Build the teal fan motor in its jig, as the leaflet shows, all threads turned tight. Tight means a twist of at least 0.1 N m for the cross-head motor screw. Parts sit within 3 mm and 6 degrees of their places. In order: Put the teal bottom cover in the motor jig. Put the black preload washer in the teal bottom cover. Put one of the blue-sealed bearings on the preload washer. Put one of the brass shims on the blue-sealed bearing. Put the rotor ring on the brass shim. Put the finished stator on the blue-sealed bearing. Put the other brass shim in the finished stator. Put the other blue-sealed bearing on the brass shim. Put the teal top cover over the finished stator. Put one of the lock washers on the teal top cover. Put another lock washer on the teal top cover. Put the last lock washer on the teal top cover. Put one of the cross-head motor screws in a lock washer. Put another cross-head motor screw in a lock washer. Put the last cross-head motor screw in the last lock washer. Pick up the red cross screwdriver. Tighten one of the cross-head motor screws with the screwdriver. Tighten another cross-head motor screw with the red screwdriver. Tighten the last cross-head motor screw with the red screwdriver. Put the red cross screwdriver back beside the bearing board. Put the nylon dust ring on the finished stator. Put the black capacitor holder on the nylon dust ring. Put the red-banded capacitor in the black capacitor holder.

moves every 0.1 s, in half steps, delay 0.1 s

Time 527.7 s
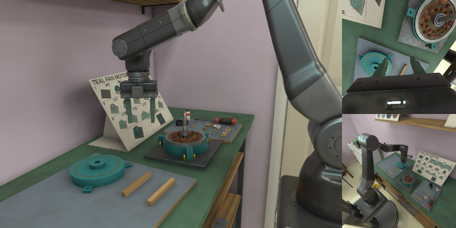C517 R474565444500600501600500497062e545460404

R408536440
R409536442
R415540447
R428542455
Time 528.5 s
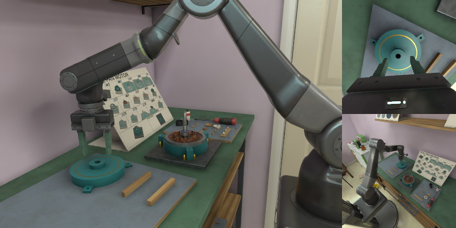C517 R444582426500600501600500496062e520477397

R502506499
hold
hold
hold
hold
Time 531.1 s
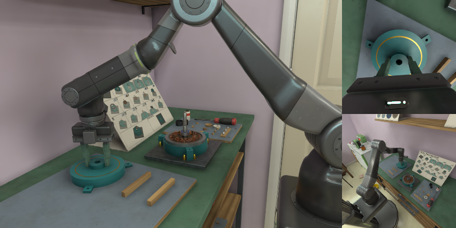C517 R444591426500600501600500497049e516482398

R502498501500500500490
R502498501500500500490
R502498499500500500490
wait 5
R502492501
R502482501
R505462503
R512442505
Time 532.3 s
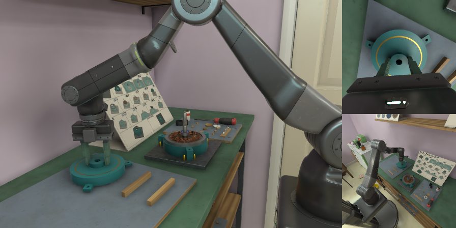C517 R444589426500600501600500497049e517481398

R528428516
R549422529500498500500
R569422542500496500500
R582426548500494500500
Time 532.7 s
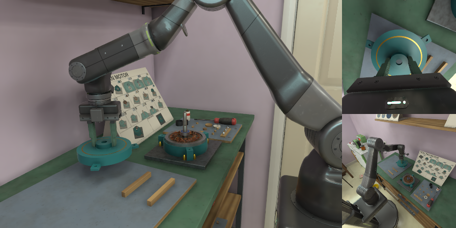C517 R451574431500600501600500499049e525473399

R587428553500494500500
R590428554500496500500
R590430554500496500500
R592436555500496500500
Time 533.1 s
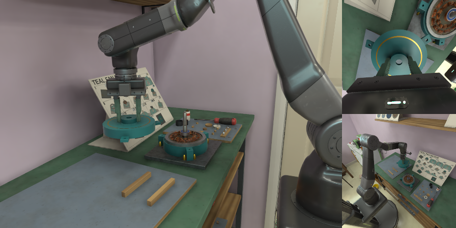C517 R467561441499600500600501502049e542462402

R595442557499494498500
R598450560
R598462560502496499500
R598472560502494499500
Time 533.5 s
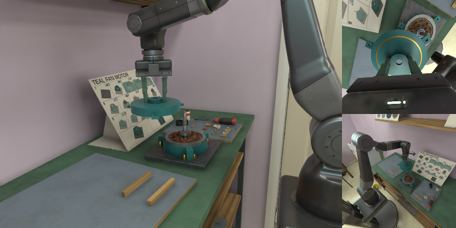C517 R487549453500600500600500506049e557455403

R590482554
R577494547500496500500
R559510534500496500500
R540522521
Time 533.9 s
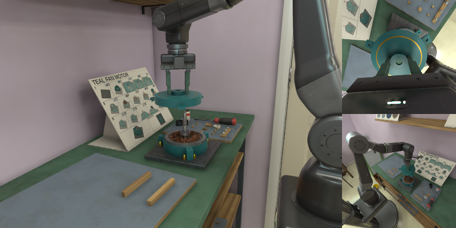C517 R508546466499600500600501510049e567452404

R520530511
R509532503
R504522501
R502510499
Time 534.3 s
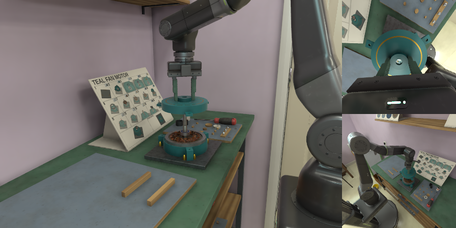C517 R511552468500600500599500510049e567452406

R502502499
hold
R501498498
hold
hold
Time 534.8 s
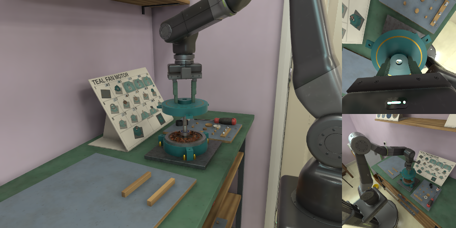C517 R511554469500600500599500510049e567452407

hold
hold
hold
R501496498
R501496496
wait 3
R502502499
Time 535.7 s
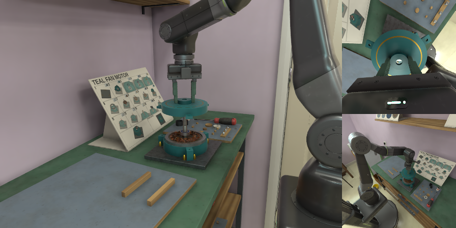C517 R511554468500600500599500510049e567452407

R502510499
R504526499
R504538499502500499500
R502548499
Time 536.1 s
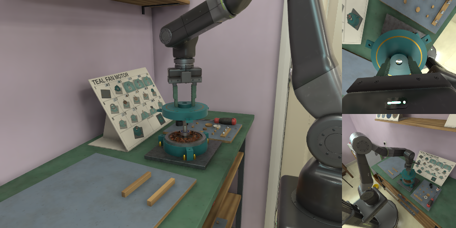C517 R512559468500600500599500510049e565453408

R501554498
R501556498
R502550499
R502538499
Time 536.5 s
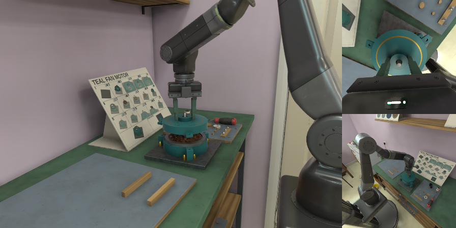C517 R512571468500600501599500510049e560456412

R504526499
R503518497
R501514498
R499508498
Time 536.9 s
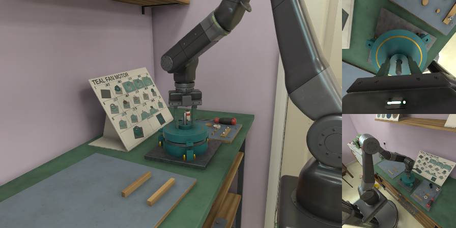C517 R512577469500600501599500510049e557458414

R502504499
hold
hold
hold
R499500498
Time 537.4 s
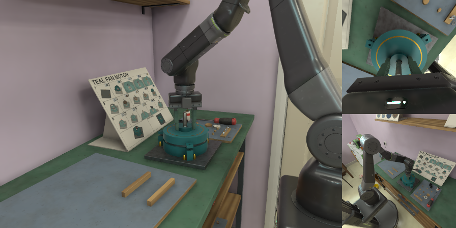C517 R512579469500600501599500510049e556458415

R499506498
R501508498
R501506498
hold
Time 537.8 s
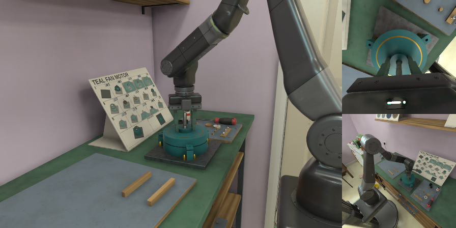C517 R512580469500600501599500510049e555459416

hold
R502500499500500500510
R502500499500500500508
hold
hold
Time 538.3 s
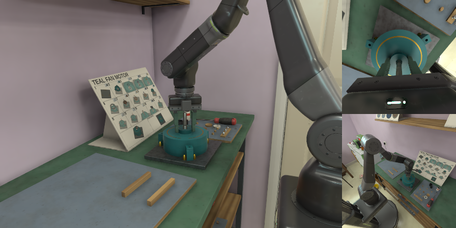C517 R512581469500600501599500510057e555459416

hold
hold
R501492498
R501482498
R501462498
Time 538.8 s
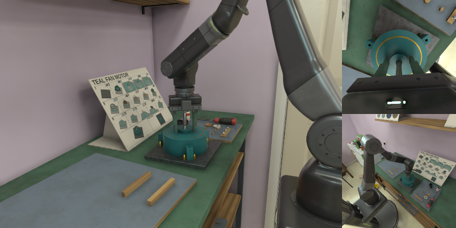C517 R512581469500600501599500510057e555459416

R501440498
R502418499
R506404500500498500463
R521412508500494500500
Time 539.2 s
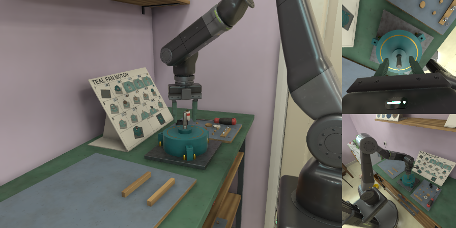C517 R512571469500600501599500510057e561455411

R541434519500488500500
R564474533500478500500
R582510544500468500500
R590536548499466498500
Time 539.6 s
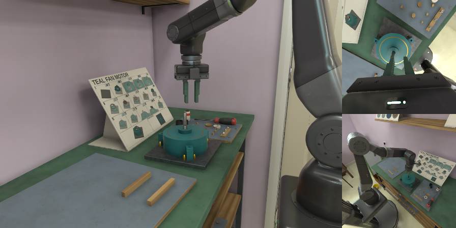C517 R520555473499600501598500520020e570452408

R590548548499468498500
R587556546499468498500
R585562545500468500500
R580568542502470499500
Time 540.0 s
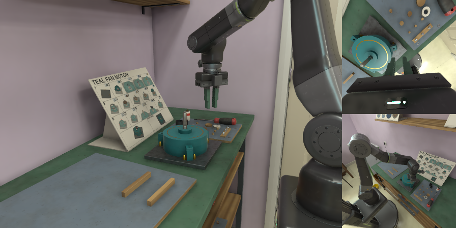C517 R537563482500600500591500541020e572453415

R575570540502470499500
R562574531501476498500
R544576522501486498500
R524568509502494499500
